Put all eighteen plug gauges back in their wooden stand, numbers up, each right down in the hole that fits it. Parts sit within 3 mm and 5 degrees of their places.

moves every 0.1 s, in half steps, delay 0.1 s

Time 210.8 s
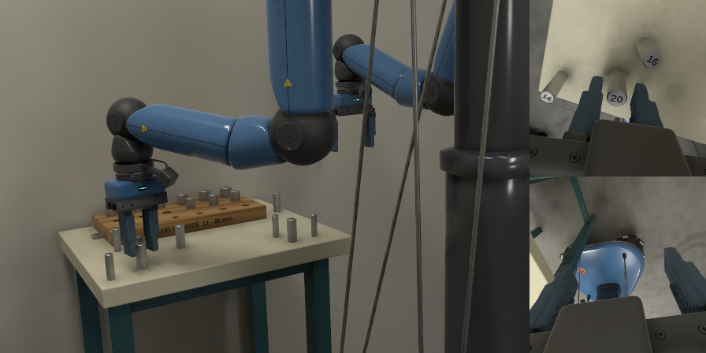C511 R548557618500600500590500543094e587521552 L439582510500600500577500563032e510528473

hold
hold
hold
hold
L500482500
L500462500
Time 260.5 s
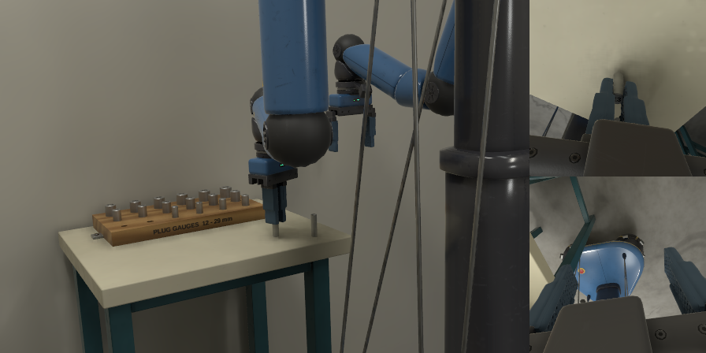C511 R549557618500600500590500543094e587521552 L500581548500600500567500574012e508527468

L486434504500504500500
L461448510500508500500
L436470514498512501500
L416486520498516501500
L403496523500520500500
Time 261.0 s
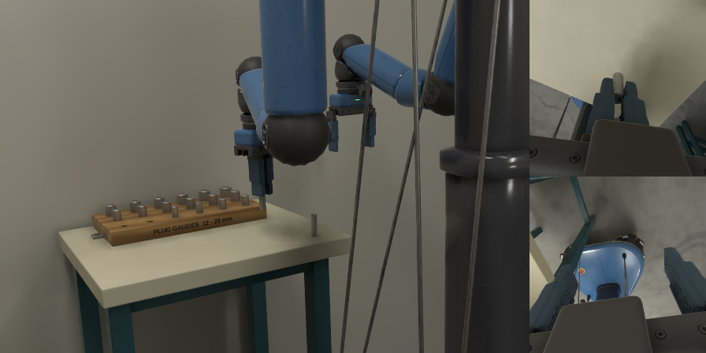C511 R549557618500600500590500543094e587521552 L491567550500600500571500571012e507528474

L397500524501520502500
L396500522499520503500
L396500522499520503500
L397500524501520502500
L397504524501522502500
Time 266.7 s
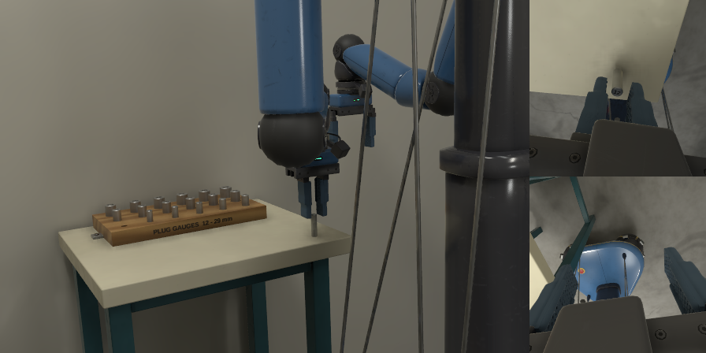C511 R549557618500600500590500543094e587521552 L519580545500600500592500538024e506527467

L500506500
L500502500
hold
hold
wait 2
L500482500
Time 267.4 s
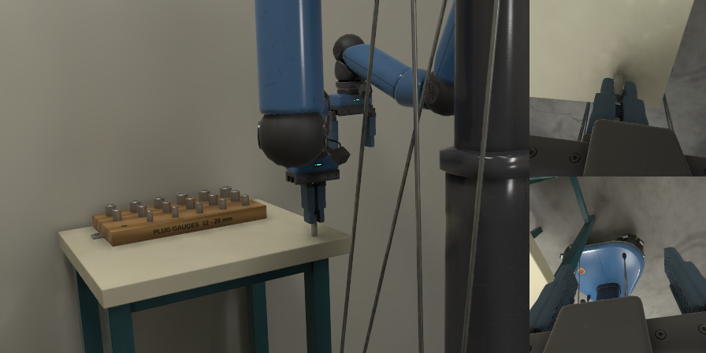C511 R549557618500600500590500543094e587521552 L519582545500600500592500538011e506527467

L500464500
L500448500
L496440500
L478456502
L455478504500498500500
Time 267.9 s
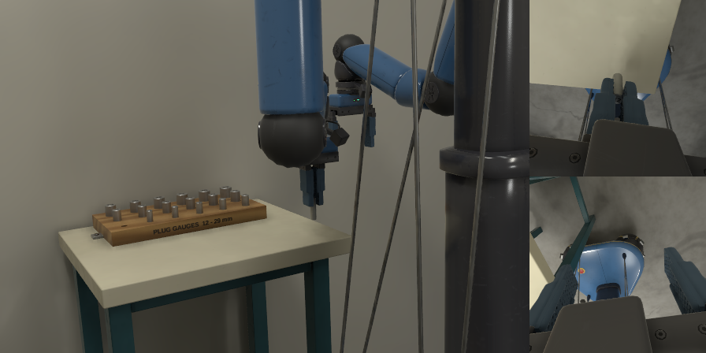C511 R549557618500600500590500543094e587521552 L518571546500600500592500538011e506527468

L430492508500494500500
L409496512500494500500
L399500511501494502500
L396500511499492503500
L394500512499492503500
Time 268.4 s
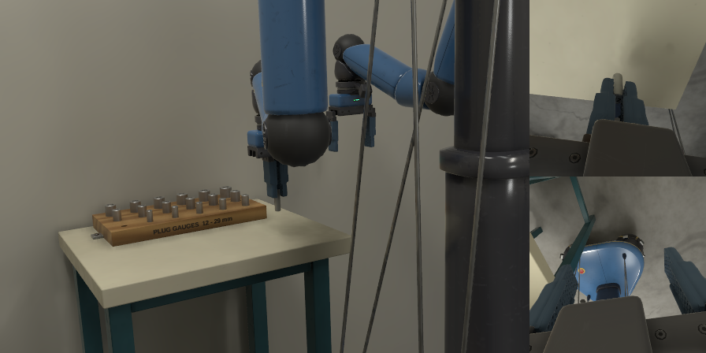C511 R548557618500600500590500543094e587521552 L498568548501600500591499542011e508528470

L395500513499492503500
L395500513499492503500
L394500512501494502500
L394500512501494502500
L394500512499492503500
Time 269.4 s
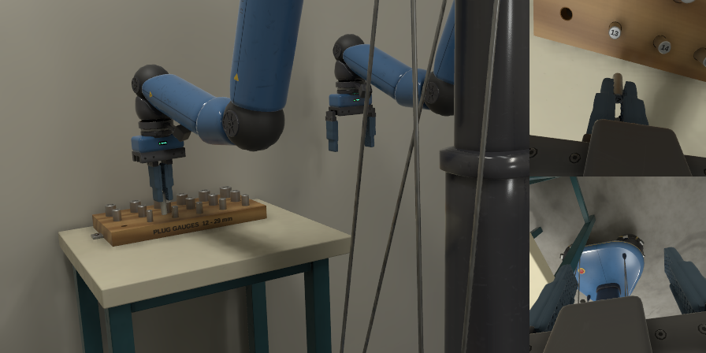C511 R549557618500600500590500543094e587521552 L440569554501600500584499554011e491524494

L419512510501494502500
L445512506
L472508504
L491504501
L498500501
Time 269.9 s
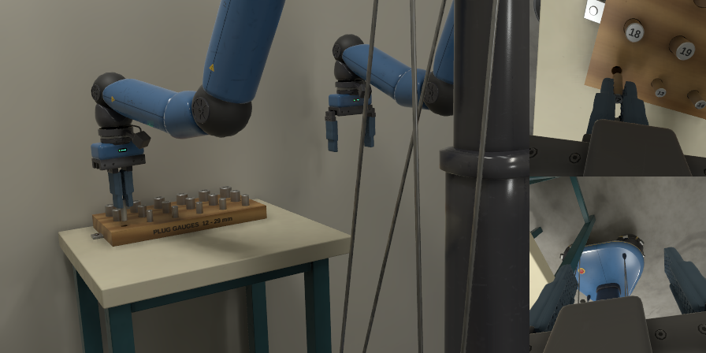C511 R548557618500600500590500543094e587521552 L422572556501600500582500558011e479519501

hold
hold
L501510502
L499520503
L500528500
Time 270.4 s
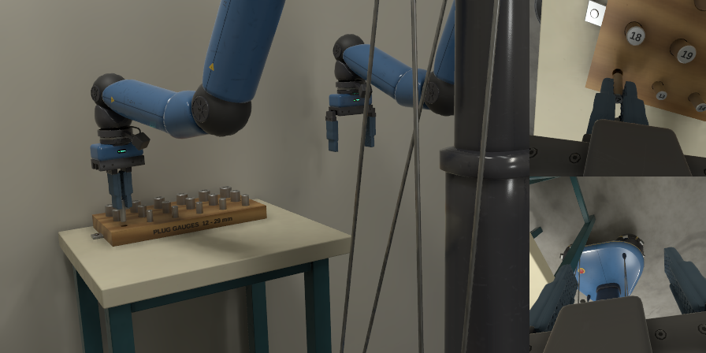C511 R549557618500600500590500543094e587521552 L421573557500600500582500558011e479519501

L500530500
L502526499
L500516500500498500512
L500510500
L500504500
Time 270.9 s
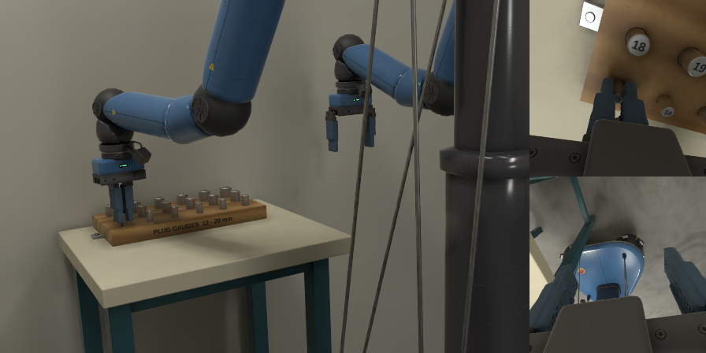C511 R548557618500600500590500543094e587521552 L421580557500600500581500558011e479519502

L500504500
hold
hold
hold
hold
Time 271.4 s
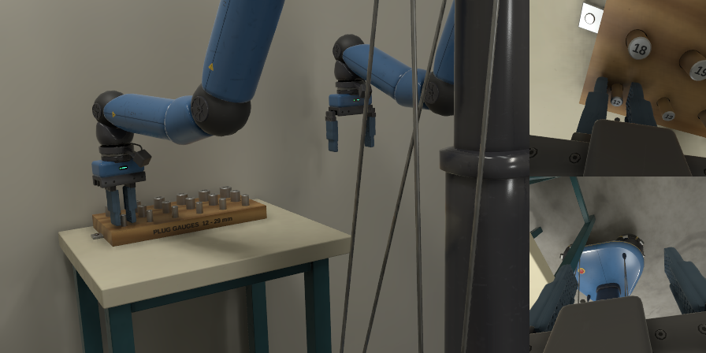C511 R548557618500600500590500543094e587521552 L421581557500600500581500558023e479519502

hold
L502480499
L502460499
L502442496
L506434491500500500540
L515442479500500500540
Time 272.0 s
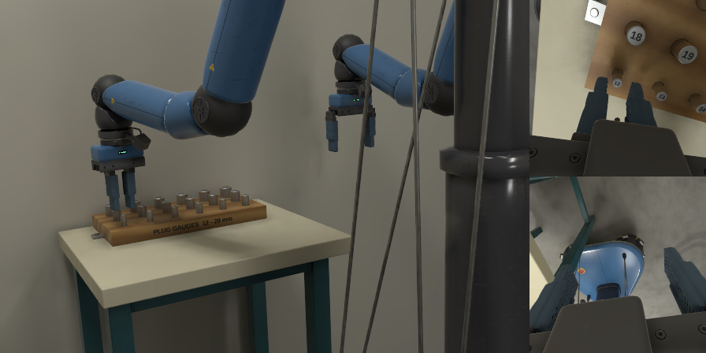C511 R548557618500600500590500543094e587521552 L422571556500600500581500558023e479519501

L523458469500500500540
L526474463499500498540
L525484461499500498540
L522494467500500500540
L516498481500500500540
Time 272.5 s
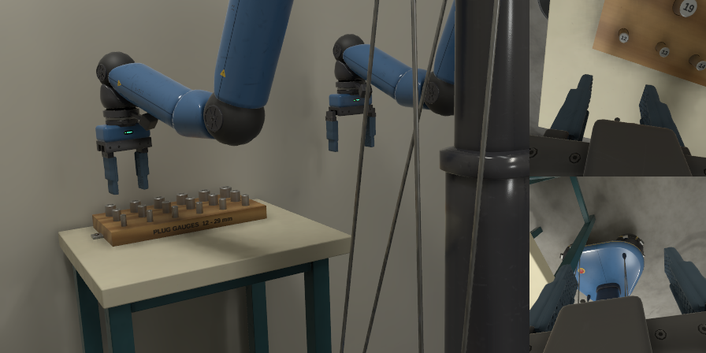C511 R549557618500600500590500543094e587521552 L428562547500600500581500558059e484522496

L506500491499500498529
hold
L500500500
hold
hold
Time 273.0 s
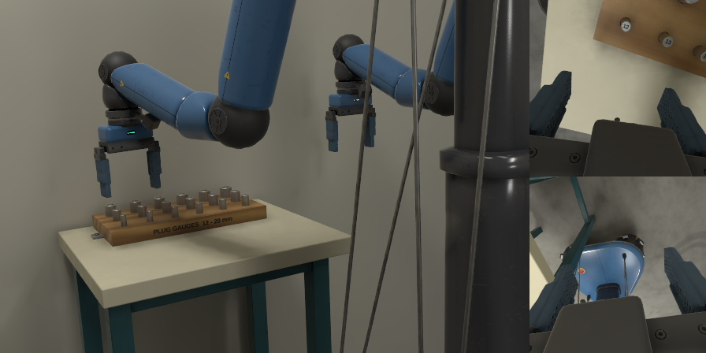C511 R548557618500600500590500543094e587521552 L429562546501600500581499558094e486523494

hold
hold
hold
hold
hold
hold
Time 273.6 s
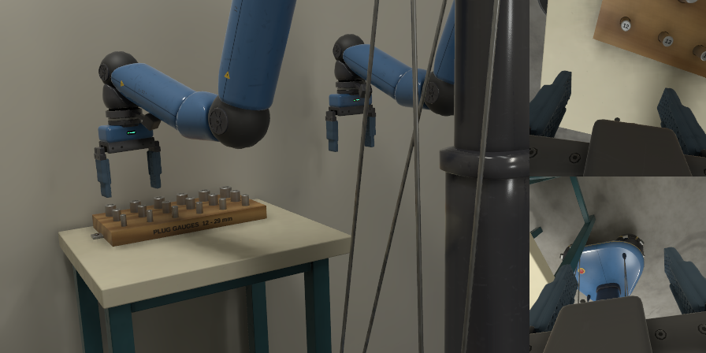C511 R549557618500600500590500543094e587521552 L429562546501600500581499558094e486523494

hold
hold
hold
hold
hold
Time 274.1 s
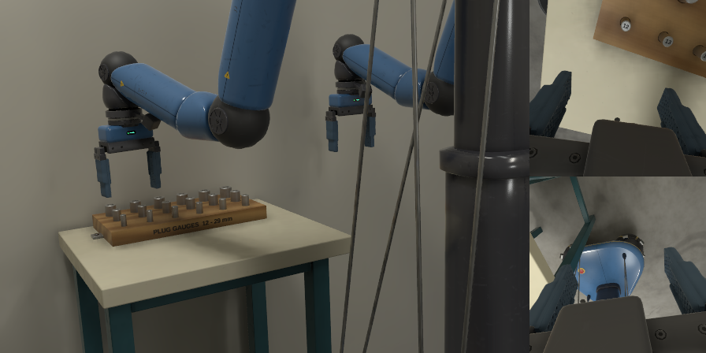C511 R548557618500600500590500543094e587521552 L429562546501600500581499558094e486523494

done
